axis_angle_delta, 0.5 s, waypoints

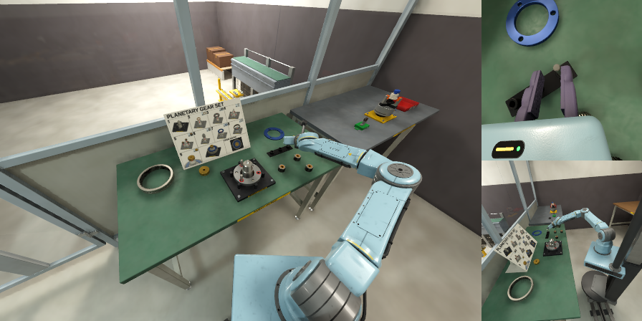R 764 -100 91, 83 5 -56, 6 -100 0, 24. Base. Head 2 46. Camera 21 187 673, 70 2 -72, 3 -100 0

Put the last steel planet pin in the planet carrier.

position: 1.7 0.4 -2.7; rotation: -0.01 0.68 -0.73 0.7; gripper: 2.1
base: 0.0 0.0 0.0
